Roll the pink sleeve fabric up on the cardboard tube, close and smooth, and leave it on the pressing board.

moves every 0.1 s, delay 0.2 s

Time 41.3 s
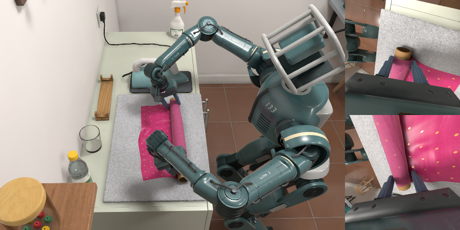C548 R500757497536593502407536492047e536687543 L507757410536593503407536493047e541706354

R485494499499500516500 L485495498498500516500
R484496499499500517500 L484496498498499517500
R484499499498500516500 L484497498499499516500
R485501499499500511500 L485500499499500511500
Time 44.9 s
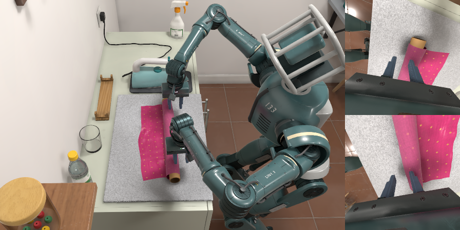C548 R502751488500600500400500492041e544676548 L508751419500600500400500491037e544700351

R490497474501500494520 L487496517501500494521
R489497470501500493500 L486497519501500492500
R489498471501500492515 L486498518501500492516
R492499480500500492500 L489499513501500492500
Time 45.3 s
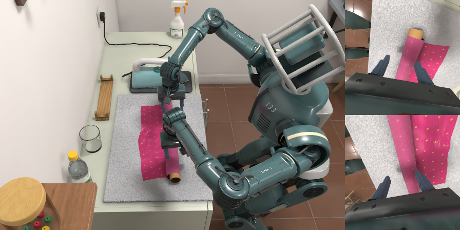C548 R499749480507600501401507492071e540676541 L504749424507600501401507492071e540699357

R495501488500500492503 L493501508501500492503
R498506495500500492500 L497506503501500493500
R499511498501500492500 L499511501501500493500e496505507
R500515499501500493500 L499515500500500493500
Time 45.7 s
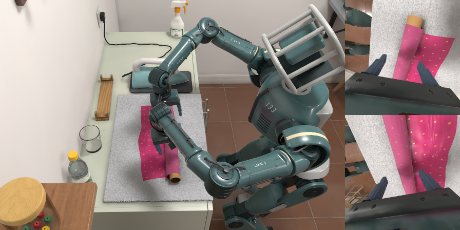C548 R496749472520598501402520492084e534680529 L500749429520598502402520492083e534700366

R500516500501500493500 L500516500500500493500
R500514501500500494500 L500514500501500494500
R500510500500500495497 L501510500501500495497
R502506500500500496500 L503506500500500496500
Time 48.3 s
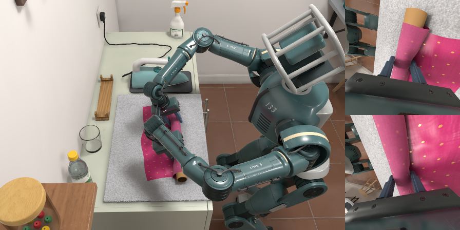C548 R503759472541591503409541492042e529690525 L507759430541591503409541493042e533708369

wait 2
R499500500 L500500499
R499499501 L500500498
R500499502 L500499498
R500499503 L500499498
L500500498
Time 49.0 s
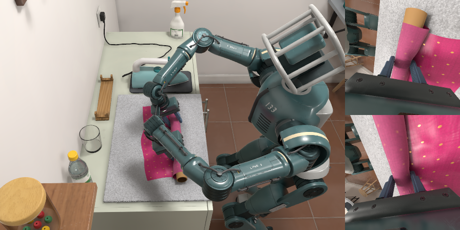C548 R503759472541591503409541492042e529690525 L507759429541591504409541493042e533708369

R500501502 L500502498
hold
hold
R499501501501500500510 L499502499499499500510
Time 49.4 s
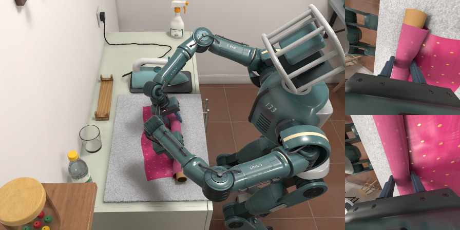C548 R503759472541591502409541492042e529690526 L507759429541591504409541493042e533708368

R499501500501500500505 L498502499499500500505
R498501500 L498501499
R496501500 L497499500
R495499500 L495498500
R495497500 L494496500500500501500
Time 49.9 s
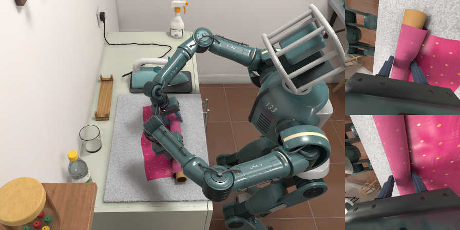C548 R503759472541591503409541493046e529690525 L506760429541591503409541493047e533709369

R494495499500500502500 L494495499500500503500e499492502
R492494499499500505500 L493494499499500505500
R490493499499500509500 L491493499499500509500
R488493499499500513500 L488493500499499512500
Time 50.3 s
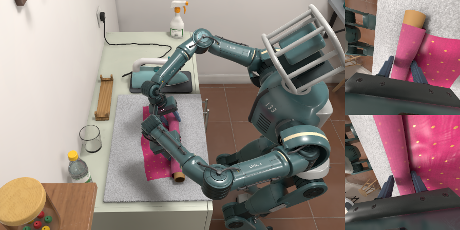C548 R501758472540592503409540493047e529690524 L504758429539592503408539493047e532707370

R486493499499500515500 L486493499499499515500
R485494499499500516500 L485495498499500516500
R484496499499500517500e508484506 L484496498498500517500
R484498499498500516500 L484498499498500516500
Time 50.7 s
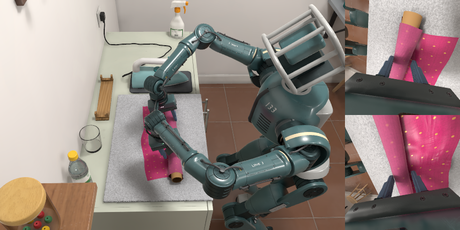C548 R496756472526597502404526492047e531685527 L500756429526596502404526492047e533703368

R485501499499500511500 L485499499499500511500
R485504499500500506500 L486502498500500505500
R488505499 L489502498
R492506500 L492502499
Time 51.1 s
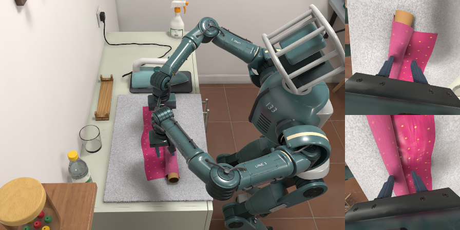C548 R489753471502600499400502492047e534680529 L493754428501600500400501492047e535700365

R496506500 L496497500
L500492499500500500492
L510491494e506492490
L520495489500500500486
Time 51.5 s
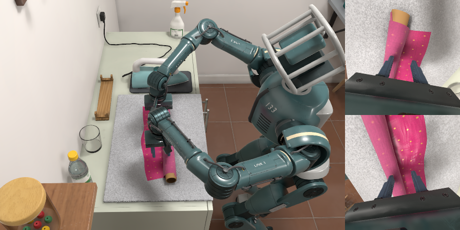C548 R485753471500600500400500492046e533681527 L489753428500600500400500492047e534701366

L526498485
L528500484500500499493
L525502485
L521505488
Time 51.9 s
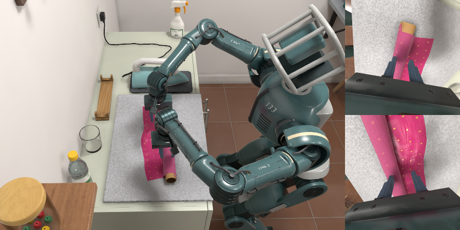C548 R485753471500600500400500492046e533681527 L496750423499600500400499492031e538698360

L512508494
R501505500 L503510498
R500500500 L499507500
R502495502500500500493 L499503500
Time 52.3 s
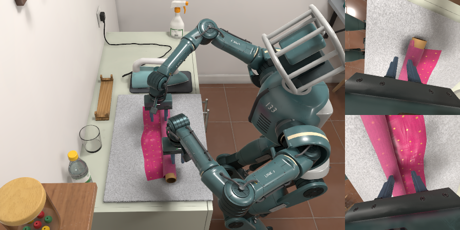C548 R485753471500600500400500492046e533681527 L505752418500600500400500492024e543700352

R509493511
R518495521500500500485
R523499528
R525500530500500500492
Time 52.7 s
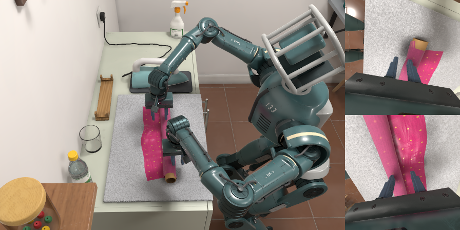C548 R487751473500600500400500492039e534679530 L505754418500600500400500492024e543701352

R522502527e516493528 L500501500
R518505521500500499500
R510508512
R504510504
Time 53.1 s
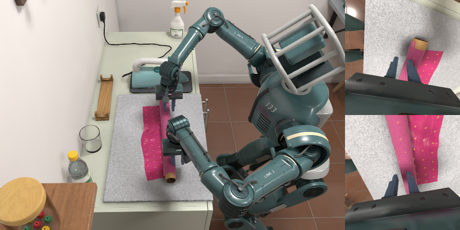C548 R497751485499600500400499492024e541676543 L505754418500600500400500492024e543700352

R500507500
hold
hold
hold
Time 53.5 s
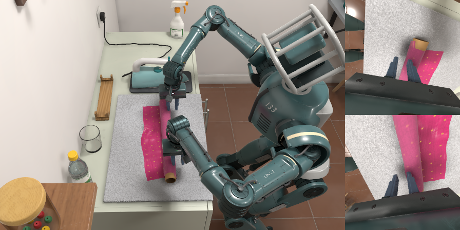C548 R499754488500600500400500492023e542677546 L505754418500600500400500492024e543700352

R498503500 L498502500
R496505499 L496503500
R492504499 L492503499
R487503499 L487502499
R481504499 L481502498
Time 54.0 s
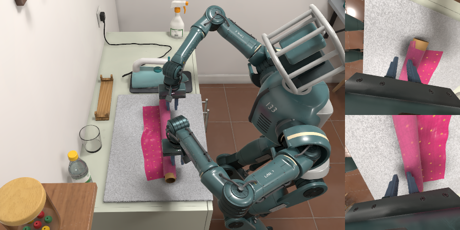C548 R499754488500600500400500492023e542677546 L505754418500600500400500492024e542701352

R477505499 L478503498
R476507498 L476504498e494499510
R476507498 L476504498
R476509499 L476505497
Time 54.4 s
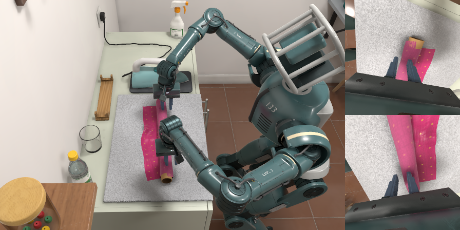C548 R493752488499600499400499492024e539679543 L499753418500600500400500492024e541701355

R477508499 L476505497500500500500
R478507499 L478503498
R480504499e492506485 L480500499500500500497
R484505499 L485502499
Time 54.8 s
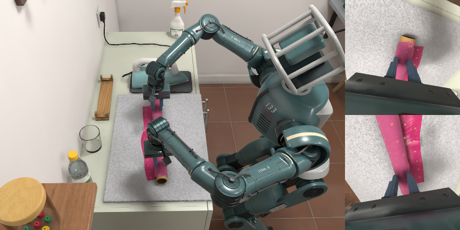C548 R482753487500600499400500492024e535683538 L487754417500600500400500492025e538701360

R489505499 L490502499
R495500500 L495497499
R500494500 L499490500
R508489501 L507486501
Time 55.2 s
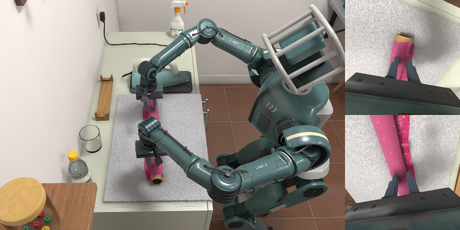C548 R475752486500600499400500492024e533684533 L481753416500600500400500492022e536701364

R516488501 L517488502500500501503
R523494501 L524495502
R525501501 L525501502e508495487
R517503501 L516503502e505497492
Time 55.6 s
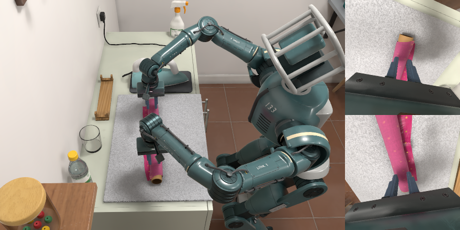C548 R478749487500600500400500492024e535681535 L484749417500600500400500492025e537699362

L506502501500500499500
L500501500
hold
R500501500 L500501500
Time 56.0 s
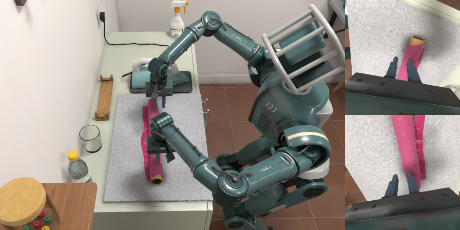C548 R485749487500600500400500492024e538679540 L491749417499600500400499492025e539698358

R500506500 L500506500
R499512500 L499511500
R500513500 L499512500
R499509500 L499509500
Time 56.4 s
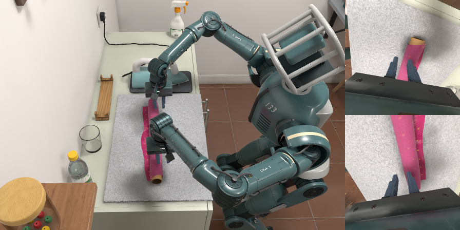C548 R485750487500600500400500492024e537680539 L491750417500600500400500492025e539699358

R495506500 L495504499
R489506500 L489503498
R483506499 L482503498
R480507499 L478503498
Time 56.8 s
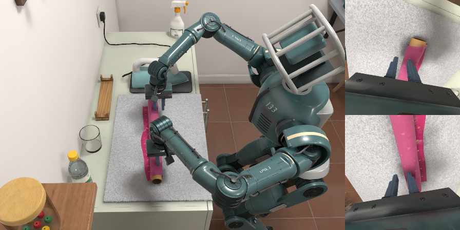C548 R484753487499600499400499492023e536681539 L490753417500600500400500492025e538701358

R478508499 L477504498
R477509499 L477505498
R478508499 L477504497
R479506499 L477503497
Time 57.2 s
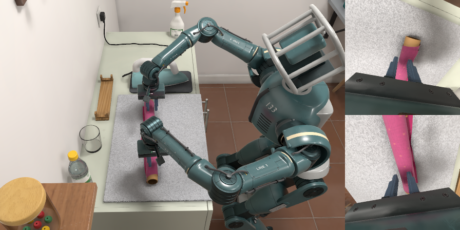C548 R476752486499600499400499492024e533684534 L482753416500600500400500492025e536701363

R480504499 L479500498500500501497
R480505499501500500500 L481501499
R485507500 L485503499e496497512
R490506500 L490502499e497496509
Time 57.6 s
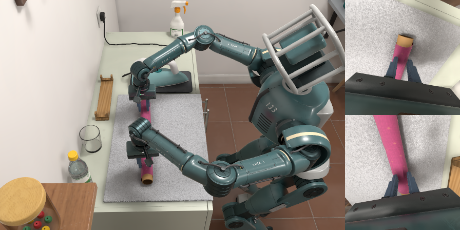C548 R467752485500600499400500492024e530689526 L473753416500600500400500492023e533702370

R494501500 L494497499e498498505
R497494500500500500509 L497490499500500500510
R500488500 L500485500
R502484500500500501512 L503483501500500500516
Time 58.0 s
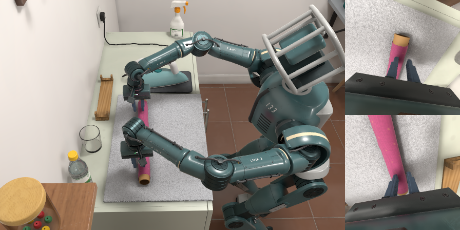C548 R463752485500600500400500492024e528692521 L468753415500600500400500492022e532701374

R504482501e503486501 L504482501
R506479501500500500510 L506479501500500500510
R512478501 L513479501
R519480501500500500511 L519481502500500500512
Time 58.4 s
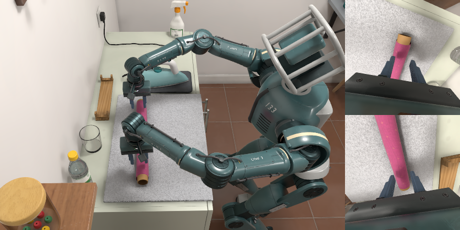C548 R463746485500600500400500492041e529688522 L469746415500600500400500492040e532698374

R527480502 L527480502
R533480503500500500511 L533480503500501500511e512488479
R535481503 L535481503e513488480
R533484502500500499511 L533484503500500499511e511490484
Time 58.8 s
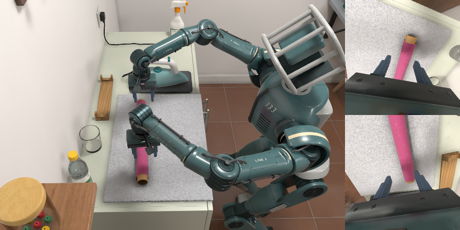C548 R469738486500600500400500492060e534680528 L475738416500600500400500491061e535694368

R526489501 L526489502
R518493501 L518493502
R509497501 L509497501
hold
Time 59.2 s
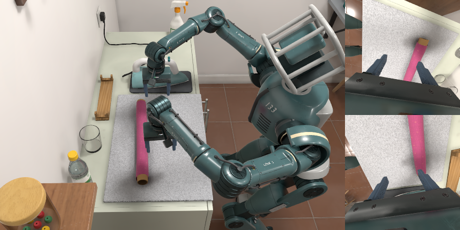C548 R485730487500600500400500492080e541672538 L491730417499600500400499492080e540690361

R500500500 L500500500
hold
hold
hold
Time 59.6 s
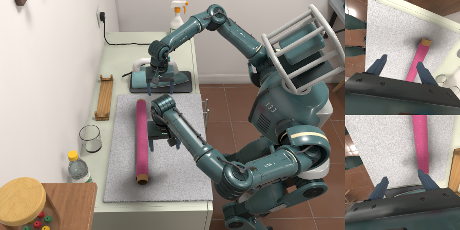C548 R487729487500600500400500492080e542672539 L493729417500600500400500492080e540690360

hold
hold
hold
hold
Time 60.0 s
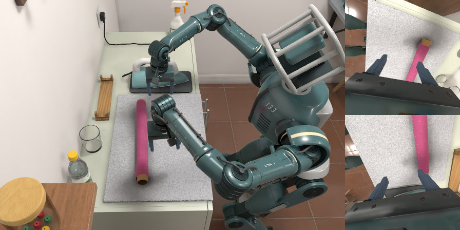C548 R487729487500600500400500492080e542672539 L493729417500600500400500492080e540690360

hold
hold
hold
hold
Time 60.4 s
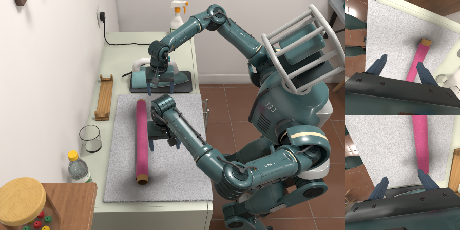C548 R487729487500600500400500492080e542672539 L493729417500600500400500492080e540690360

done
